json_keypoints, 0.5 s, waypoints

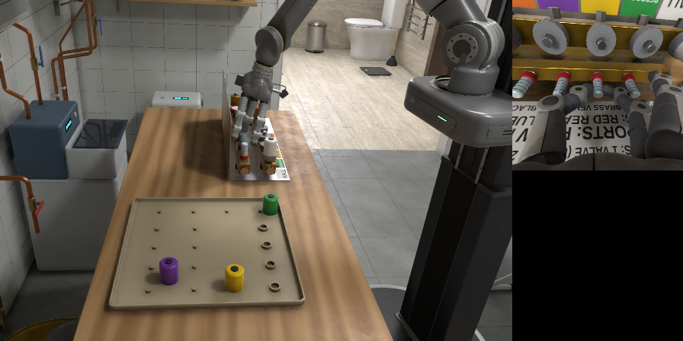R 514 -368 99, 29 1 -96, 16 98 6, 11, tips 0 -17 175, 30 95 176, 0 17 177, -30 94 176. Base. Camera 891 944 677, -28 -84 -47, -96 28 6
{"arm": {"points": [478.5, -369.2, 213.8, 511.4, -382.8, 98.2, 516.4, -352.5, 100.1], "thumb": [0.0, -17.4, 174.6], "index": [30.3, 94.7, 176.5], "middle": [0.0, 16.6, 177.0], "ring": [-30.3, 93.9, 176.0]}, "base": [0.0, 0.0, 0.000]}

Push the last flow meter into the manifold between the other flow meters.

{"arm": {"points": [478.9, -369.2, 216.2, 511.3, -384.5, 100.4, 516.8, -350.7, 102.5], "thumb": [0.0, -20.2, 174.9], "index": [30.3, 95.5, 175.9], "middle": [0.0, 18.5, 177.6], "ring": [-30.3, 94.8, 175.9]}, "base": [-0.1, 0.0, -0.001]}
